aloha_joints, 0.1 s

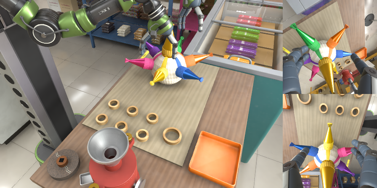R joints -35 30 82 -16 -78 -157, 598 108 247, -3 -1 -100, -98 -17 4, 110, tips 0 -64 145, 12 63 146, -12 63 147. L joints 27 26 85 51 -83 129, 650 366 250, 16 -27 -95, 81 -51 28, 110, tips 0 64 145, 12 -63 146, -12 -63 146. Torso joints 800. Base. Camera 858 -540 688, -34 64 -69, 90 44 -3
[0.469, 0.448, 1.478, 0.888, -1.446, 2.256, 0.87, 0.000, 0.064, 0.145, 0.012, -0.063, 0.146, -0.012, -0.063, 0.146, -0.613, 0.528, 1.438, -0.275, -1.358, -2.732, 0.87, 0.000, -0.064, 0.145, 0.012, 0.063, 0.146, -0.012, 0.063, 0.147, 0.800, 0.000, 0.000, 0.000]

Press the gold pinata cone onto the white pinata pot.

done
